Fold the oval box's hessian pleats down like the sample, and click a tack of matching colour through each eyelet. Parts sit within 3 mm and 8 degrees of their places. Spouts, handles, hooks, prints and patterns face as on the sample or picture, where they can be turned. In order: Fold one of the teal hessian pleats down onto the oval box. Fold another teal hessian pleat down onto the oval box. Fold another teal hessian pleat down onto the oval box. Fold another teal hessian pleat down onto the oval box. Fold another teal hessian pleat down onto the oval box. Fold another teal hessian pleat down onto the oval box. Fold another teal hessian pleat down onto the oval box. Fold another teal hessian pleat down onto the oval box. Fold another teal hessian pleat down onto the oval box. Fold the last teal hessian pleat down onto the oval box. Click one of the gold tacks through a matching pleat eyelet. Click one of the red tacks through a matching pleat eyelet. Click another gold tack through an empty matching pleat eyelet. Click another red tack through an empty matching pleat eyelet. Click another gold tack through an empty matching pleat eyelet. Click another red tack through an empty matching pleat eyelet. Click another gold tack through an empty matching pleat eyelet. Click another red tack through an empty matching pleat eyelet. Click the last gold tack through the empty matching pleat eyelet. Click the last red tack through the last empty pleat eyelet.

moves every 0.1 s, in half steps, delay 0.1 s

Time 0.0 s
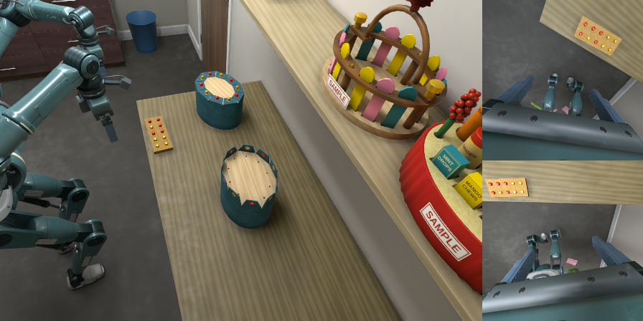C552 R415673405500600501556500417110e379635341 L376696498500600500556500417110e307654523

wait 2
B501497499
B503494498
B505491498
B506489497
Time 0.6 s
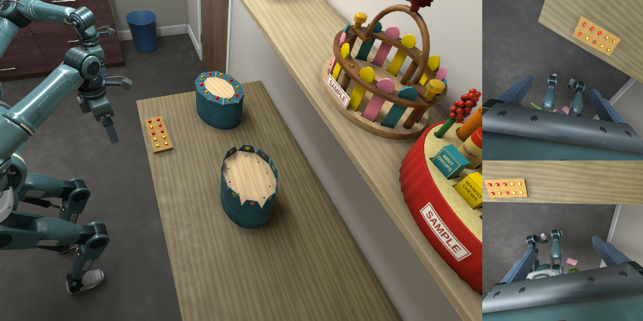C552 R416673403500600501555500417110e380635340 L378696497500600500555500417110e308654522

B507486496
B508483495
B509480494
B510478494
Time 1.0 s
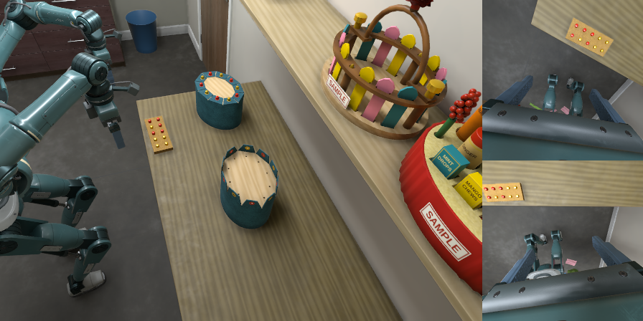C552 R422673398500600500554500416110e385635336 L385696492500600500554500416110e315654519

B511476493
B513474492
B514472492
B515469491
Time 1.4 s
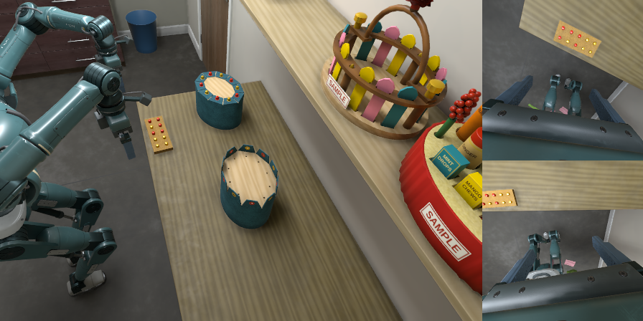C552 R432673389500600500552500415110e393635328 L397696484500600500552500415110e327654512

B515467491
B516466490
B517465490
B518463489
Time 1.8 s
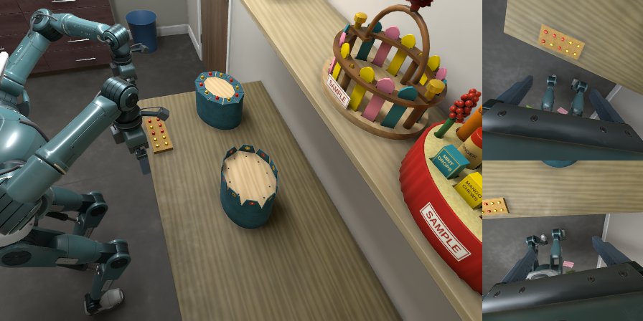C552 R445673377500600501550500413110e404635318 L413696473500600500550500413110e343654504

B518462489
B518461489
B518461489
B519460488
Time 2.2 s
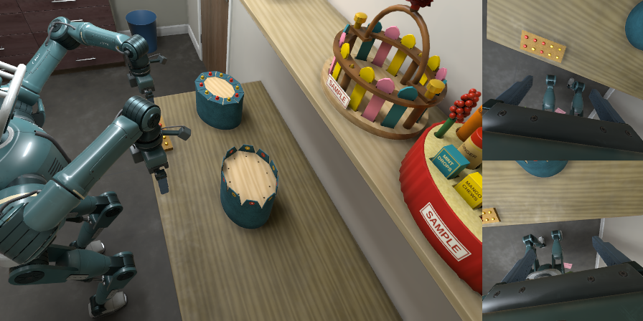C552 R460673363500600500547500412110e417635305 L431696460500600500547500412110e362654493

B519460488
B519459488
B519460489
B519460489
